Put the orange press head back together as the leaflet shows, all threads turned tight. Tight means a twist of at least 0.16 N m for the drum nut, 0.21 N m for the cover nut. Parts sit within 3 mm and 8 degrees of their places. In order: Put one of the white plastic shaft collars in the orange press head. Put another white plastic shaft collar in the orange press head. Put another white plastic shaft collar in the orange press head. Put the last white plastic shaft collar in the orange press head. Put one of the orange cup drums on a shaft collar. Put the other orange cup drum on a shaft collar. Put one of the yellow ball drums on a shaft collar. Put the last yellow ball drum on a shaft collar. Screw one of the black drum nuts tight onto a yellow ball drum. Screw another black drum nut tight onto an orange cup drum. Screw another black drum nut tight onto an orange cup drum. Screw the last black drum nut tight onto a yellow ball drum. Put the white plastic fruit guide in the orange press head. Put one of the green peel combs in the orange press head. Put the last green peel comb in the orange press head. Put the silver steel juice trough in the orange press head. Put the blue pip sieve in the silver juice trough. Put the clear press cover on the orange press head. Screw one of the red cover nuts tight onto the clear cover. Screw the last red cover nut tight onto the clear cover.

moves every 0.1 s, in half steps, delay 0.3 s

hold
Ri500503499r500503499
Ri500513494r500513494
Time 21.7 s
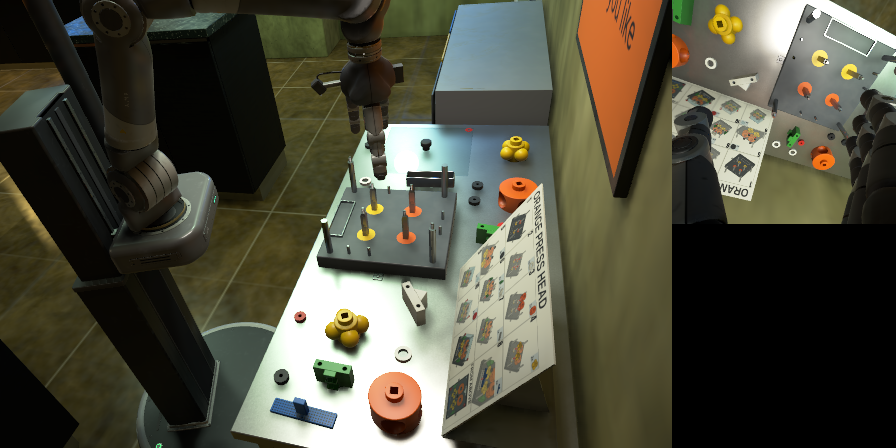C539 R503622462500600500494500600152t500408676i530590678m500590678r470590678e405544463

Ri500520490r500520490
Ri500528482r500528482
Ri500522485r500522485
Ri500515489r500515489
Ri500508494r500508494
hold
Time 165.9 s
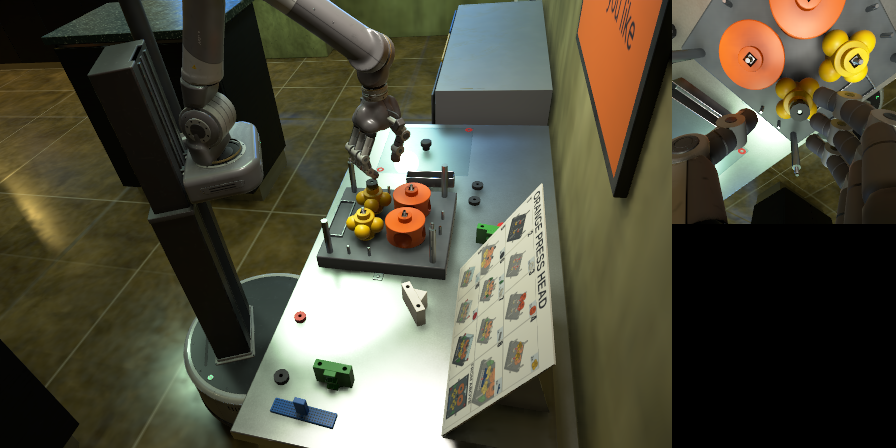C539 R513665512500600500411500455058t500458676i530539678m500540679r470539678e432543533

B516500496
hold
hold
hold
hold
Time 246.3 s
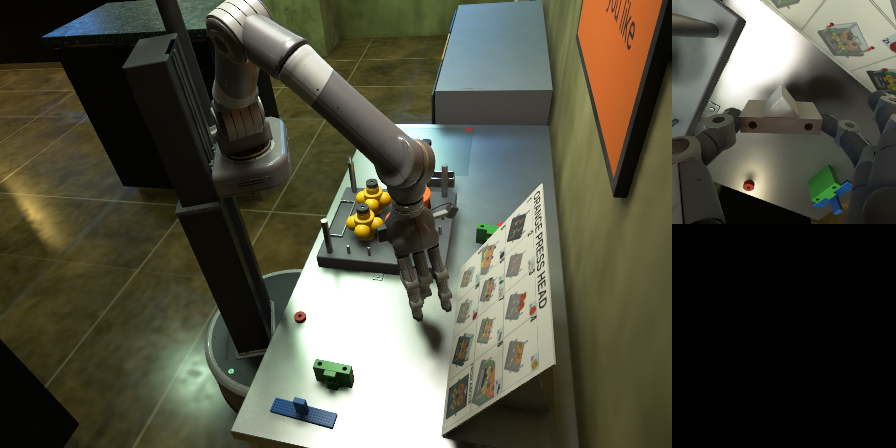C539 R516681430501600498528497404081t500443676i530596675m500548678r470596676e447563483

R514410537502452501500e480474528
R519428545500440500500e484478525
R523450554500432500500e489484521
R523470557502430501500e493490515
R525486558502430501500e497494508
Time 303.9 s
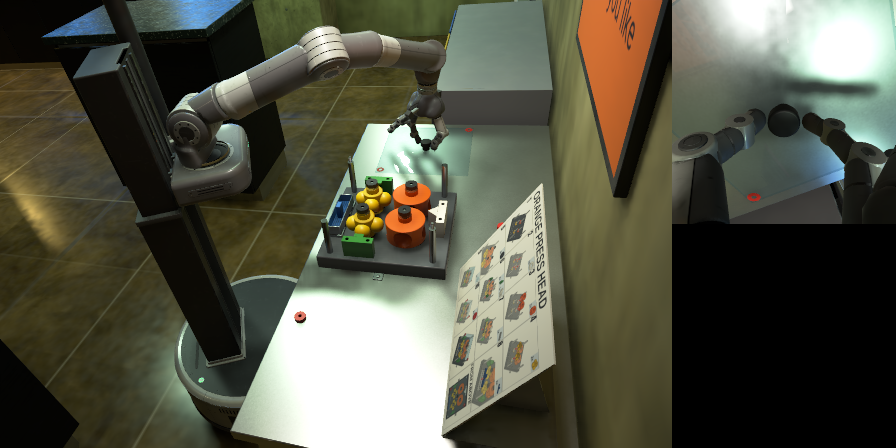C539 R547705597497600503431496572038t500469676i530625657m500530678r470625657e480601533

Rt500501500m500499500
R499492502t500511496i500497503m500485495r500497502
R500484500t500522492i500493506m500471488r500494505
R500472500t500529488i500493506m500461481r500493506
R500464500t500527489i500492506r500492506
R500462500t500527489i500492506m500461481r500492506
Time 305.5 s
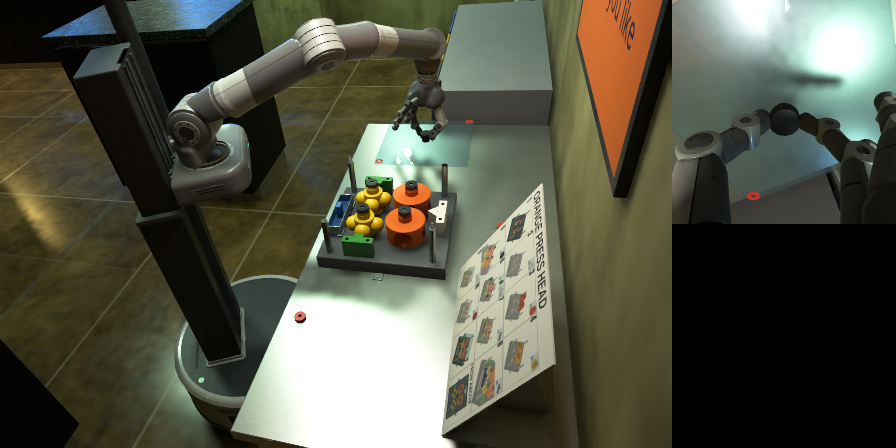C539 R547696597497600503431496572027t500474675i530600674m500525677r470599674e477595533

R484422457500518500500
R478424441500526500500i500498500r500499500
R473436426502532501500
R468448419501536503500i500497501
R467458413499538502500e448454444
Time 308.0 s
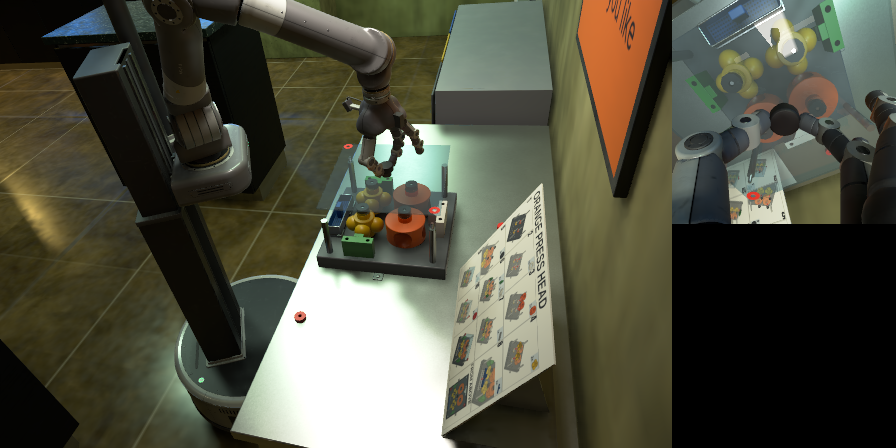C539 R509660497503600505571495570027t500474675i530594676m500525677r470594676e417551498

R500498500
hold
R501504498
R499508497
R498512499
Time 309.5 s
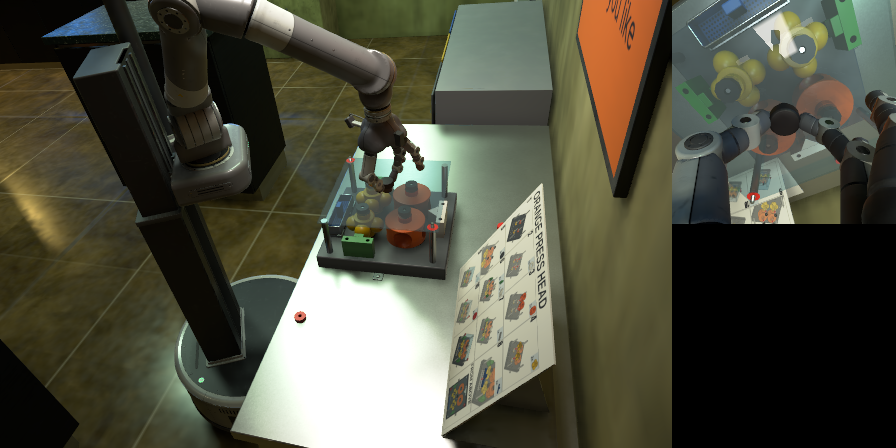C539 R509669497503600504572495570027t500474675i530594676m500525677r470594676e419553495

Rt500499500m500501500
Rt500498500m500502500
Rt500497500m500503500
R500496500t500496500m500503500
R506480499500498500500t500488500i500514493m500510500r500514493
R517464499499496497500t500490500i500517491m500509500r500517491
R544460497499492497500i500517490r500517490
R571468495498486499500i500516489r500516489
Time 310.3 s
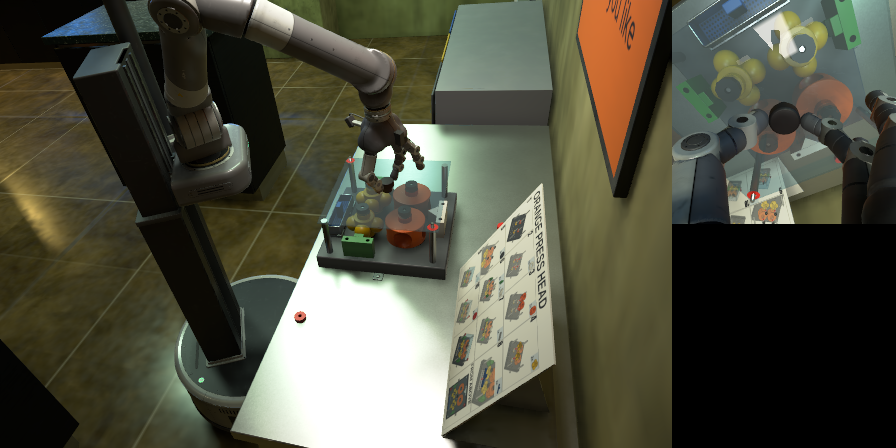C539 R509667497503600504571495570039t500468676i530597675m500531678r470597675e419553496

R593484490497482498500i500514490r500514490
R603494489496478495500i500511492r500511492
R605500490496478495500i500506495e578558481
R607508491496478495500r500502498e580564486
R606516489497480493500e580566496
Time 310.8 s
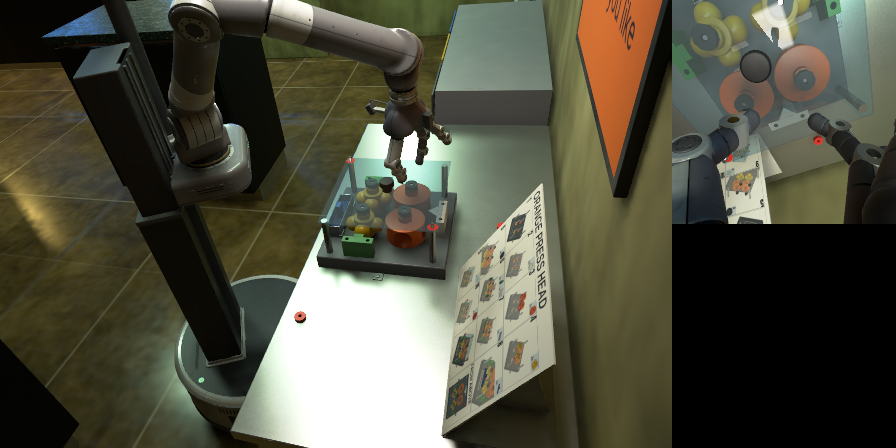C539 R530660494505600503560495580053t500461676i530623659m500537678r470623659e432561493

R604520492497480493500r500502498e579568505
R601528493495480492500r500503497e578574511
R598542491495480492500
R589558490497482493500
R580570493497484493500
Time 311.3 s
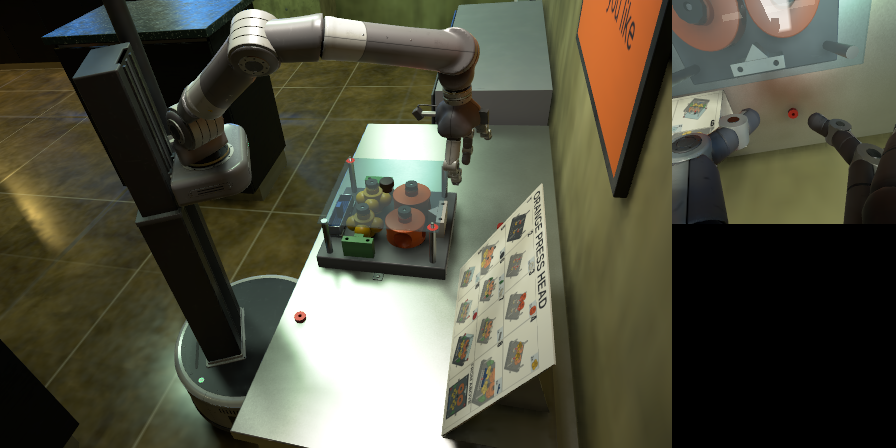C539 R559664492509600502543495590054t500461676i530623658m500537678r470622659e455580492

R563582494497486493500
R545590495499490494500
R528588494
R515578498499498497500
R507560500
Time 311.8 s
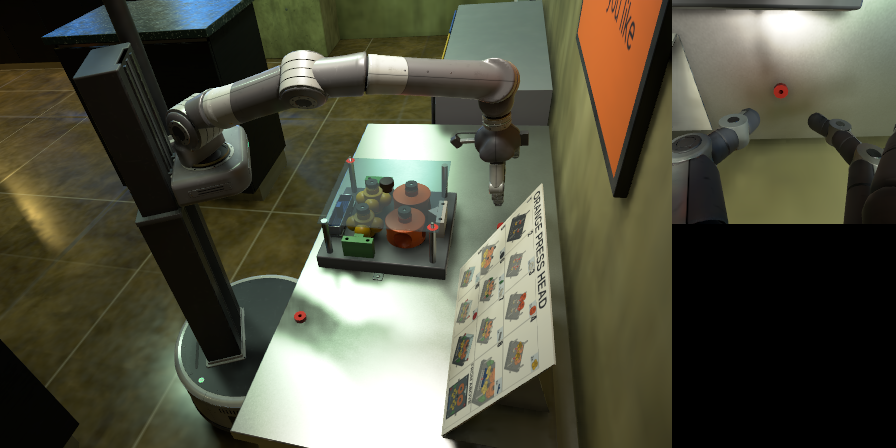C539 R578684490512599502529495595054t500461676i530623658m500538678r470622659e472605498

R503546499
R499526497
hold
hold
hold
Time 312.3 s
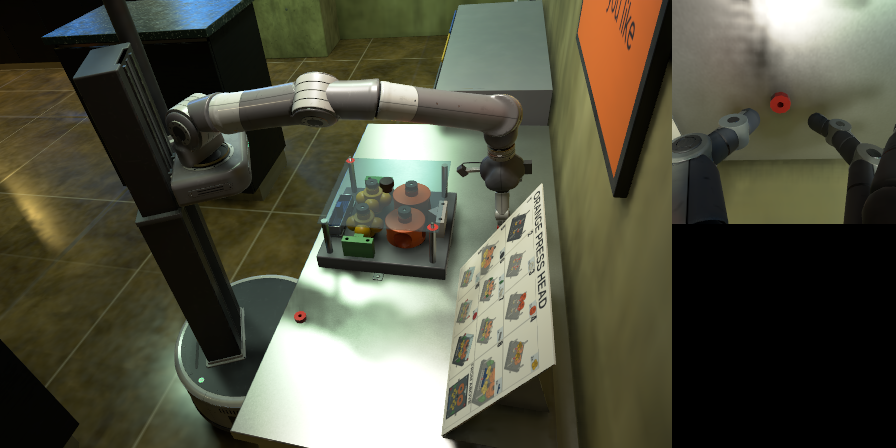C539 R580700490512599502528495596054t500461676i530623658m500538678r470622659e475613498

R500512500498508499500t500504500m500496500r500503498
R500522500498514499500t500505500m500495500
R500528500500512500500
R500530500500508500500t500505500m500495500e500518493
R500526500t500505500m500495500
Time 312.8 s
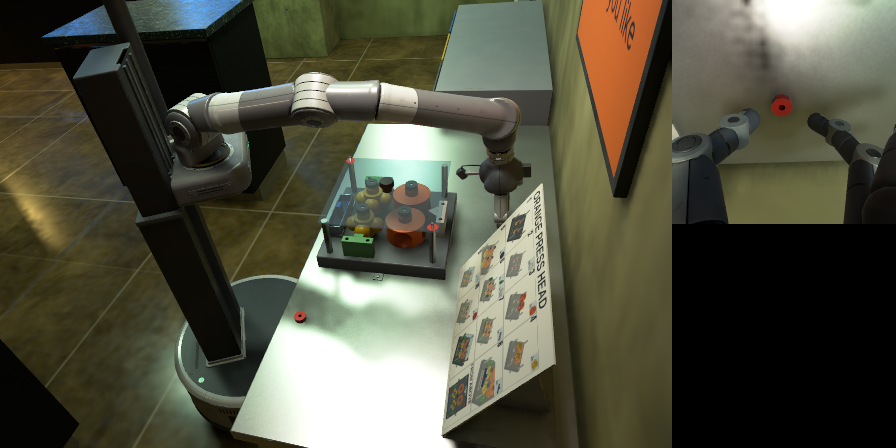C539 R580702489513599500534495594049t500463676i530623658m500535678r470623658e475613498

R498516499t500505500m500495500
R499508502t500505500m500495500
R499504502t500505500m500495500
Rm500496500
Rt500505500m500495500
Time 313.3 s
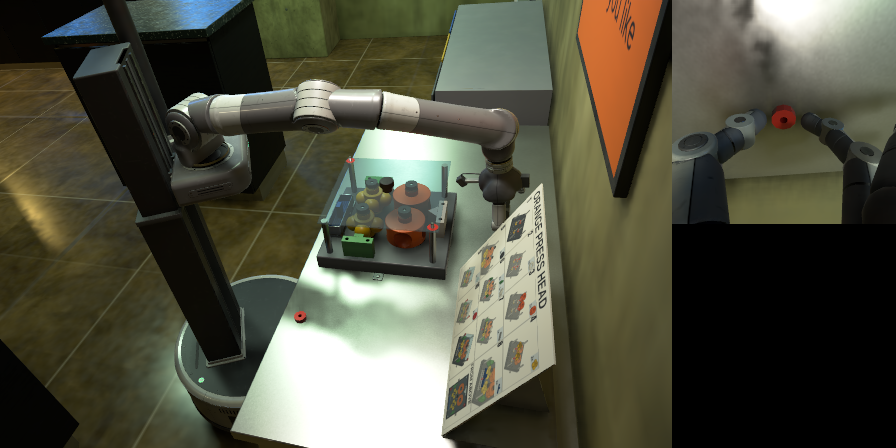C539 R580707489513599499537496593036t500469676i530623658m500528678r470625657e475616497

Rm500496500
Rt500504500m500495500
Rt500499500m500499500
R501502503t500504499i500500499m500494498r500498502
R501496503t500508497i500496503m500487495r500493506
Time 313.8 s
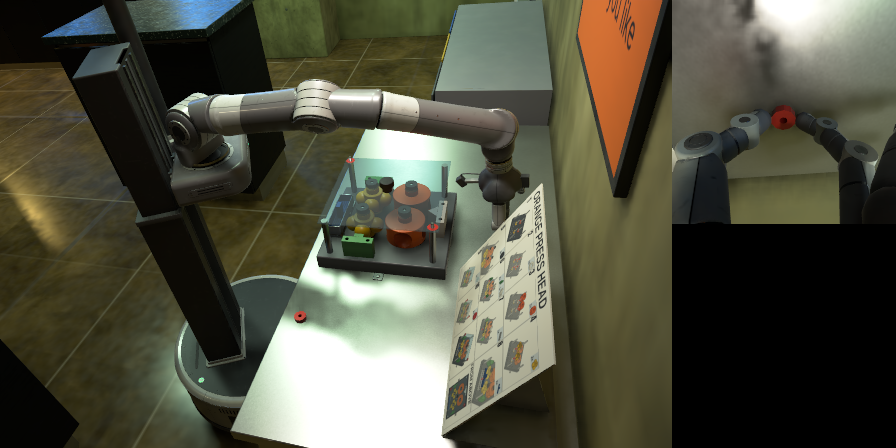C539 R580707489513599499537496593026t500474676i530623658m500522678r470625657e475616497

R499488502t500512496i500493506m500483493
R500474500i500493506r500492506
R500466500i500494504m500484495r500492506
R500468500t500511497i500494504r500492506
R500476500i500495503r500492505
R500486500i500493504r500492505
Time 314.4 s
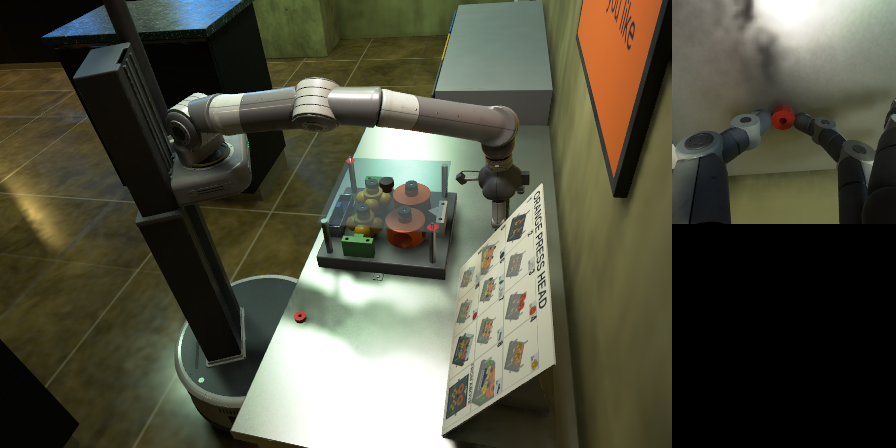C539 R580704489513599500537495593023t500475675i530614666m500520677r470617663e475614497

Ri500493504m500484494r500492505
Ri500493504r500492505
Ri500494503r500492505
R500496500
R500476500i500496502r500496502
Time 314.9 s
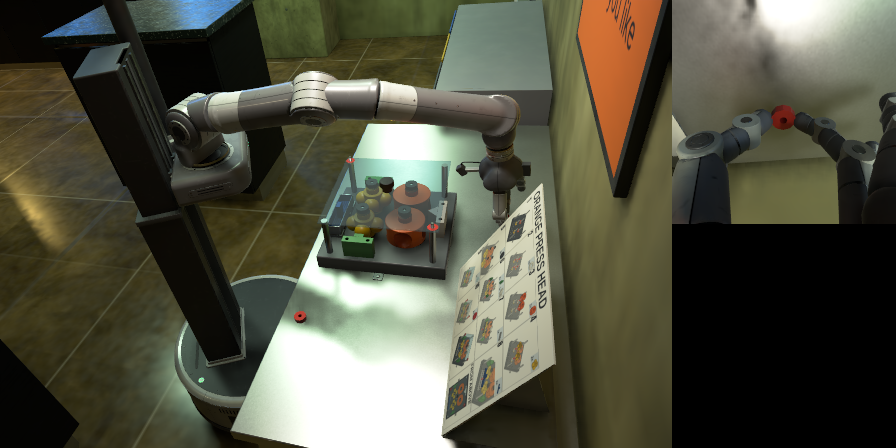C539 R580699489513599500537495593022t500475675i530604672m500521678r470605671e474612498

R497454498i500496502
R488432493500498500500
R476418485502494501500
R460414473502490501500i500498501r500499500
R443422462500486500500
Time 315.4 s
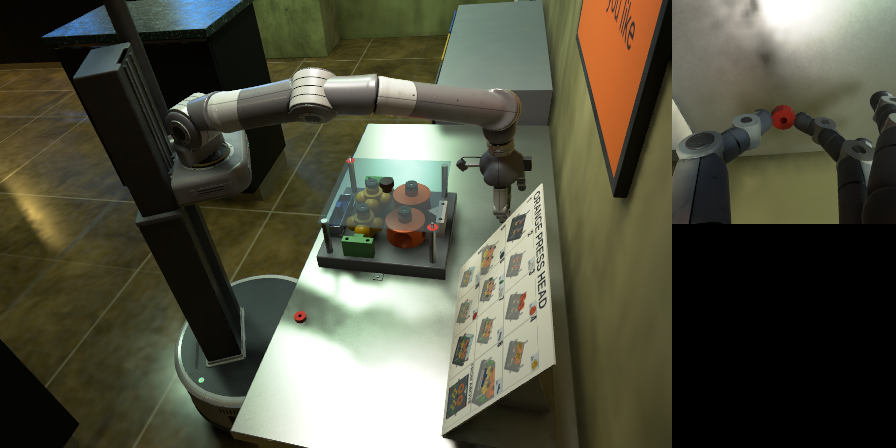C539 R579693489513599500537496593022t500475675i530598675m500521678r470597676e472606497

R430434454500482500500e431432448
R419448449502482501500r500498500
R415462444502480501500
R413470443502478501500
R411474442501478503500
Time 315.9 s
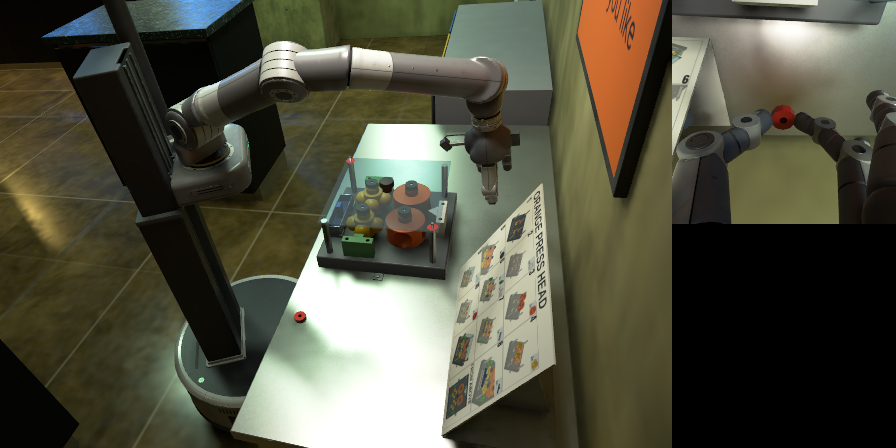C539 R565671480514599501524495597022t500475675i530595676m500521678r470596676e456587486

R413480443501480503500
R421488448502482501500e432476469
R430494457502484501500e442484473
R449504465501488503500
R466514479501492503500
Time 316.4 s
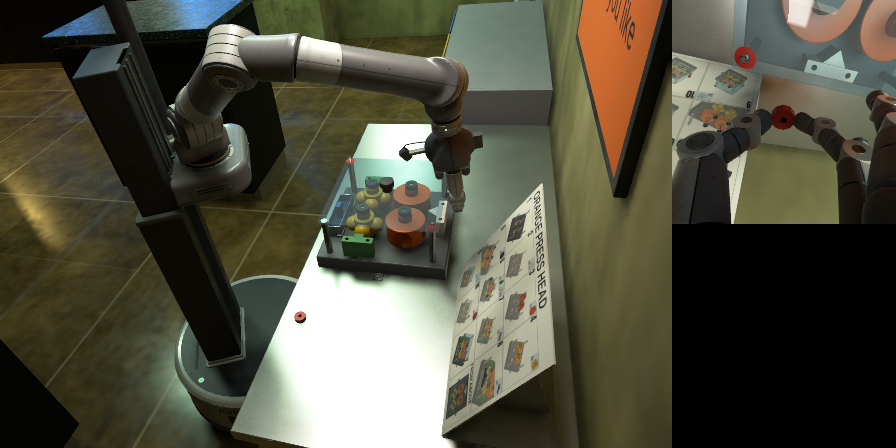C539 R541664464513599504505495600022t500475675i530595676m500521678r470594676e435575477

R485514490
R495504497500498500500
R500500500
hold
hold
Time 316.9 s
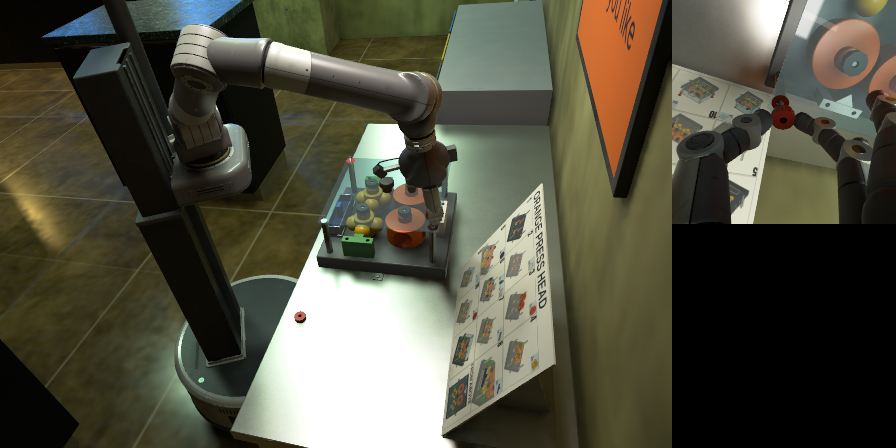C539 R531666458512599506496495600022t500475675i530595676m500521678r470594676e428574474

hold
R498504499
R499512497
R499514497
R500512500
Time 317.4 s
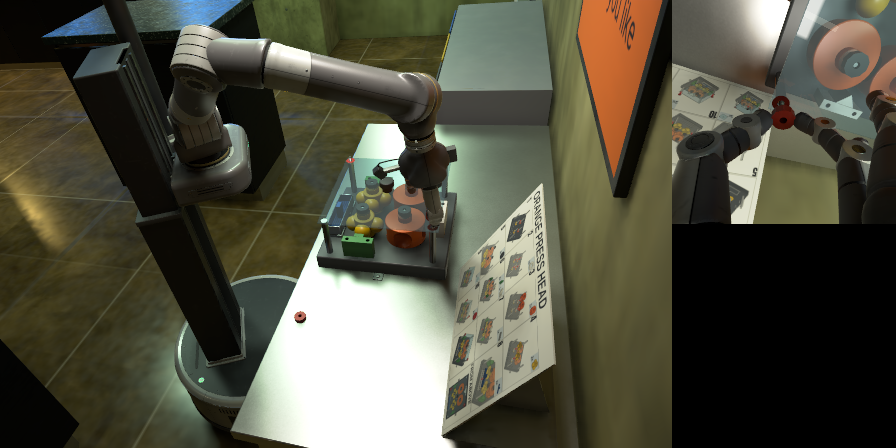C539 R530666458512599506496495600022t500475675i530595676m500521678r470594676e428574473

R500510500
R500510500
hold
R500502500500508500500
R499500502500542500500e509470534
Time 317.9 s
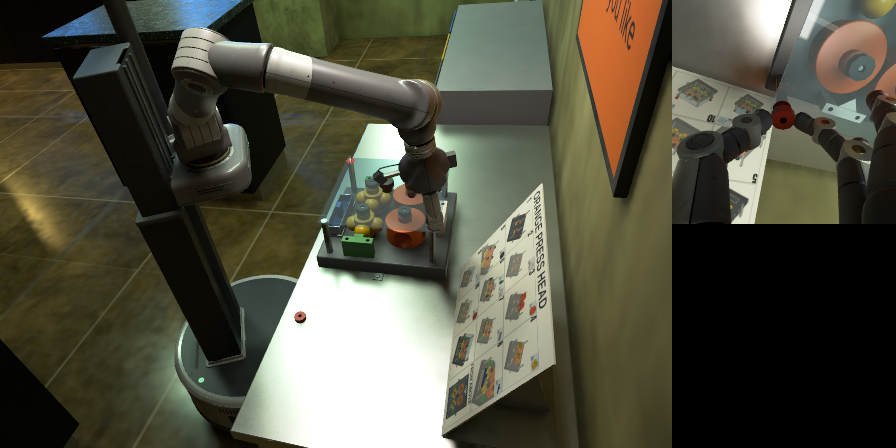C539 R530669457512599506496495600022t500475675i530595676m500521678r470594676e429575473

R498502503500578500500e523444573
R498500503499592502500e530446585
R499500502499592502500
R499500502500574500500
R499498502498536499500
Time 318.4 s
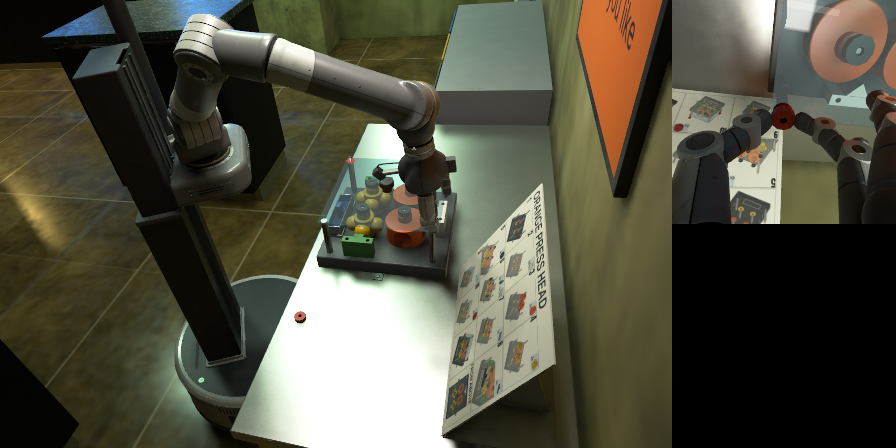C539 R531670458513599501535495593022t500475675i530595676m500521678r470594676e433567485

hold
R499500502500500500500
hold
R501500506503500502500t500506498m500491497
R506502513506500506500t500501500m500499500
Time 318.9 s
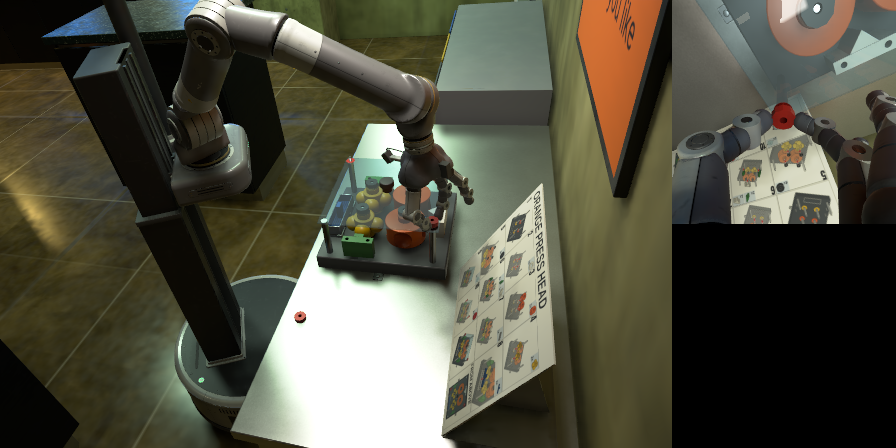C539 R531670458512599494571495570022t500475675i530595676m500521678r470594676e435564490

R505502522509498508500t500499500m500501500
R498502529509492508500t500499500m500503500
R498502534507488507500t500499499m500505500
R503500540507488507500
R515500540506488506500i500504498m500504500r500504498
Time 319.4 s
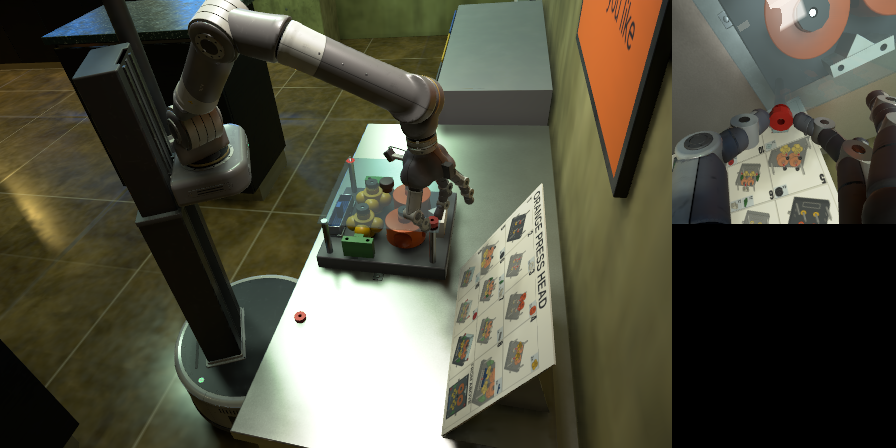C539 R530670460508600499570495571027t500471677i530595676m500521678r470594676e437567489

R526500533502488504500
R533500518500488500500t500504498
R536500499498488499500t500504498
R533502481500488500500
R525502471500486500500
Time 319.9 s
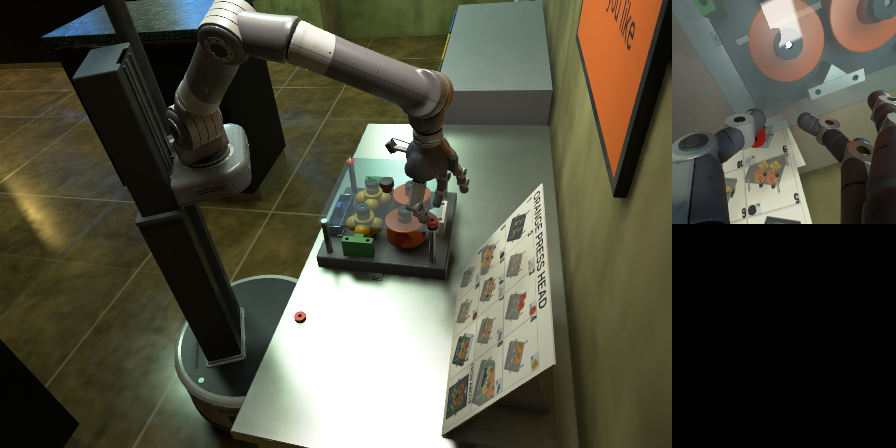C539 R533670469502600504563495578035t500468676i530598675m500526678r470597674e442569490

R514502466501486498500t500497501
R502502463501488498500t500495502
R490504463498490499500t500494503
R475504468498490499500t500492503
R463502479500488500500t500490504
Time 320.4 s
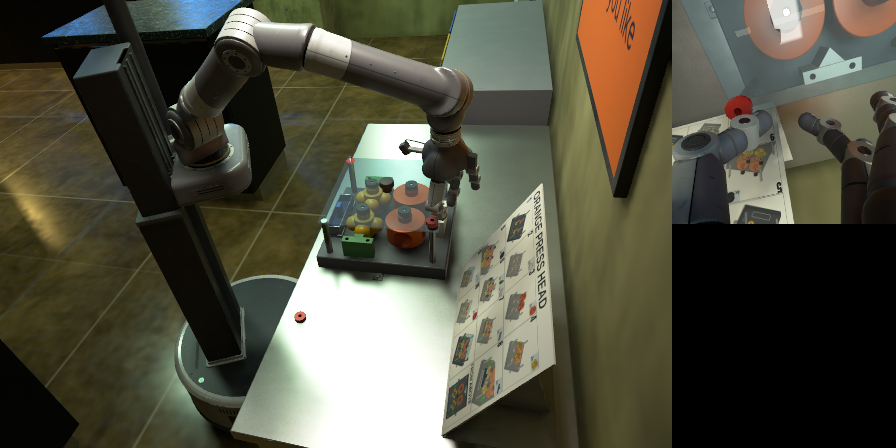C539 R540670465502600505553495585028t500476673i530599675m500527678r470598674e447576487

R457502494502488501500t500490503
R455502512502490501500t500493502
R466500521500490500500
R476500527500490500500
R484500533500490500500t500502500
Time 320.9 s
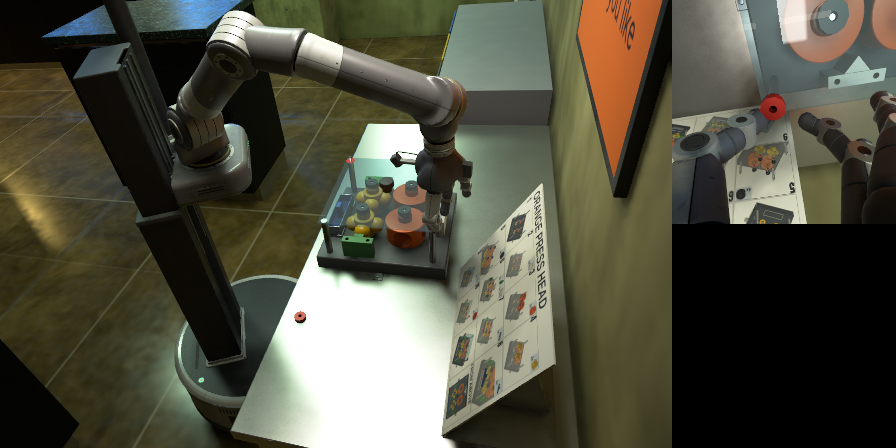C539 R533671459502600505543495590037t500466677i530599675m500527678r470598674e440572485

R496498537500488500500t500503499
R511498535500488500500t500505499
R524500527500490500500t500506498
R535500512500488500500t500507498
R543500496500486500500
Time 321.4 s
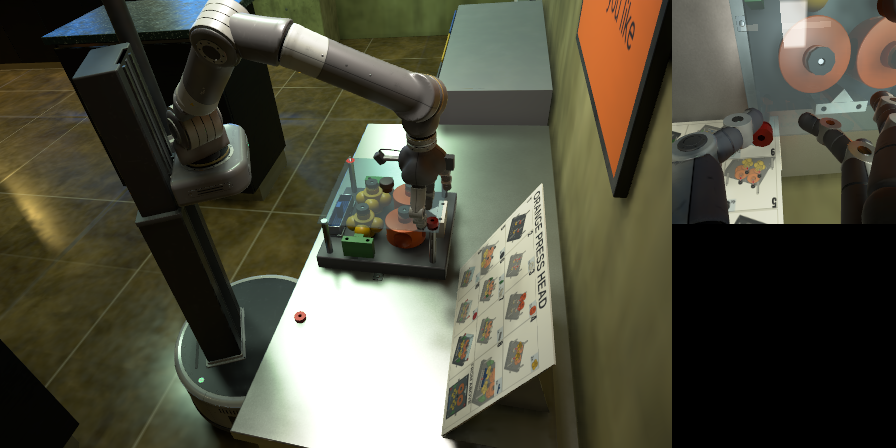C539 R528670467502600504534495594039t500464677i530599675m500527678r470598674e437567488

R536502480500486500500t500501500
R525502471500488500500
R514502466500488500500t500497501
R502502463500488500500t500495501
R485504460500490500500t500494502
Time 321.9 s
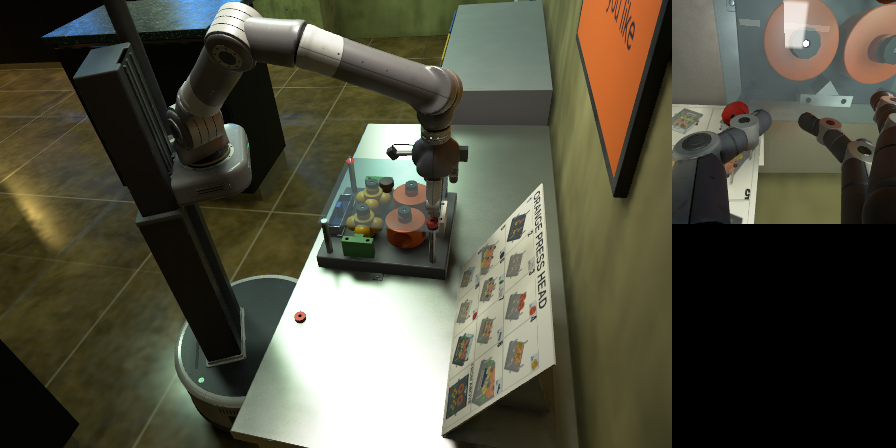C539 R536670469501600505523495597028t500475674i530599675m500527678r470598674e444573488

R472500469500490500500t500493502
R460502477500490500500t500492502
R451502488499492502500t500493501
R455500505500492500500t500498500
R468500518500490500500t500501500
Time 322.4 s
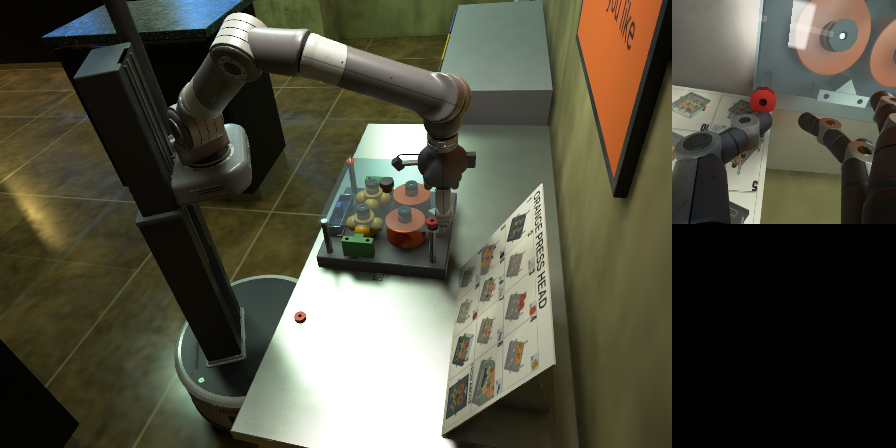C539 R536670461501600505511495599033t500470676i530599675m500527678r470598674e442574484

R474500526500490500500t500502500
R484498533502490501500t500503499
R498498541502488501500t500505499e497494505
R514500535499488502500t500505499e508502503
R529500521500488500500t500506499e521512501
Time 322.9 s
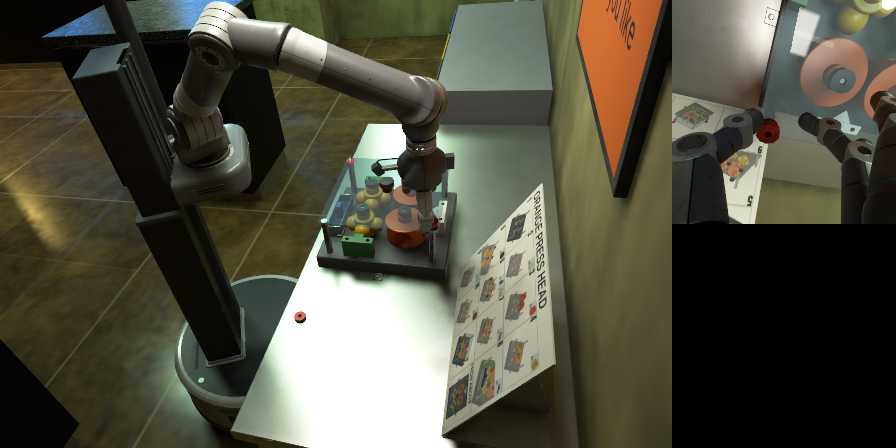C539 R525671464501600505502495600039t500465677i530599675m500527678r470598674e435568486

R540500508500488500500t500504499e527522498
R538502493500488500500e528526496
R531504481500488500500e526528493
R524502473500488500500t500496501
R514502466500488500500t500495502
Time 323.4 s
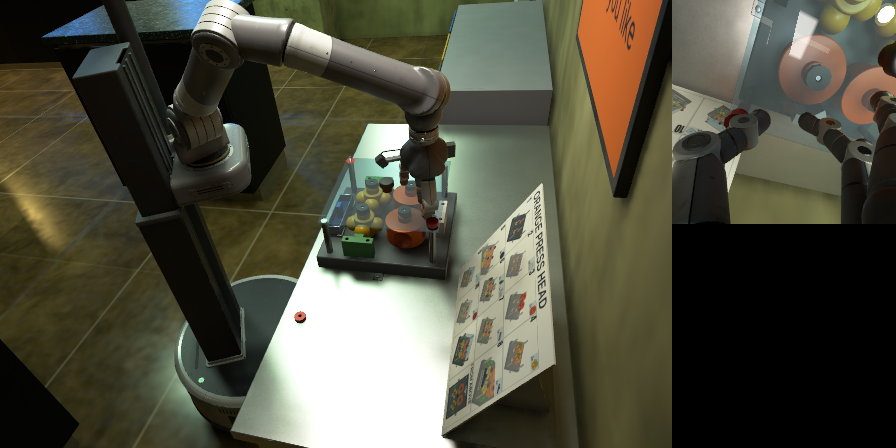C539 R530670471499600505491495600029t500474674i530599675m500527678r470598674e440571486

R499502460500488500500t500494502
R490502463500492500500t500493502
Rt500492502
Rt500493502
R492502495500502500500t500495501
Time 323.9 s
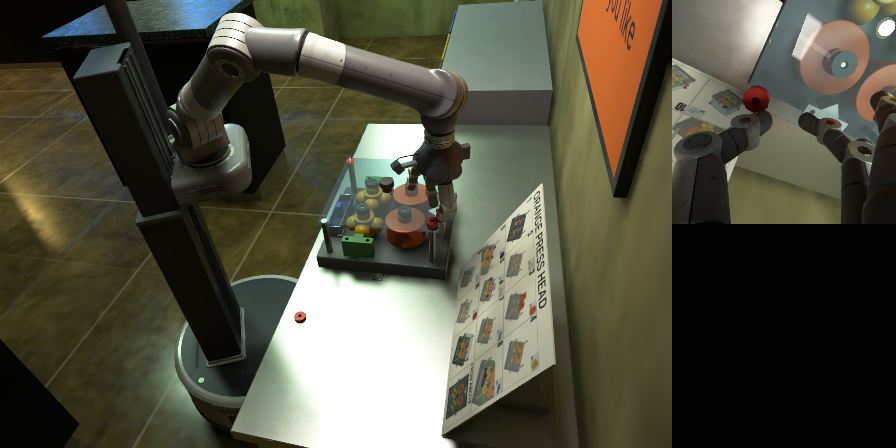C539 R535670464499600505479495598029t500474675i530599675m500527678r470598674e443575484

R495502497
Rt500499500
Rt500501500
R489502491t500502500
R476500485t500503499
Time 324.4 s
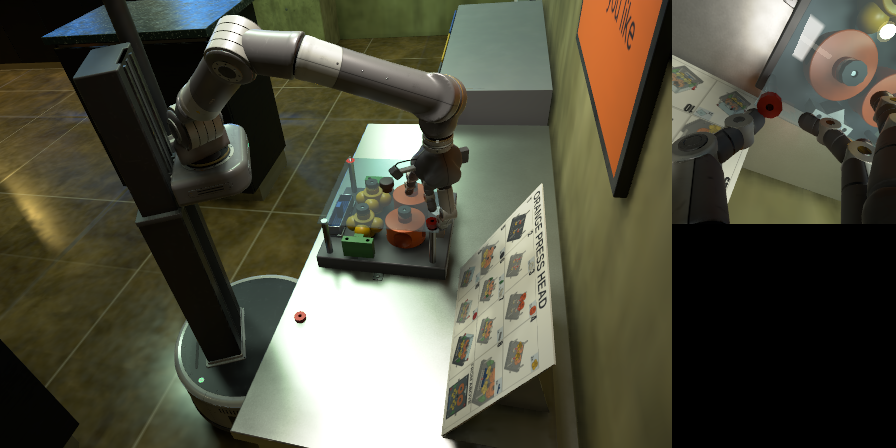C539 R534670462499600505479495598038t500466676i530599675m500527678r470598674e442575483

R466500486t500504499
R463500496t500505499
R465500511t500506499
R471500524t500506499
R482500536t500507498
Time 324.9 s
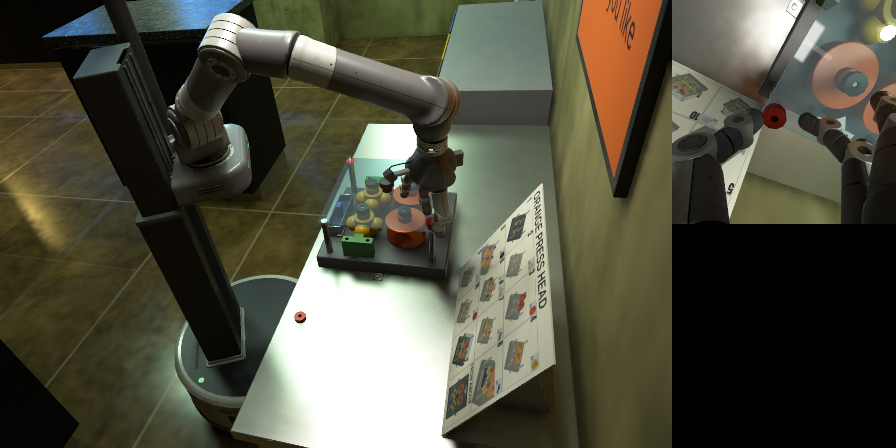C539 R529671460499600505479495598038t500466676i530599675m500527678r470598674e437572482

R497500543t500507498
R517500537t500507498
R532498525
R540500511
R540502499t500498501
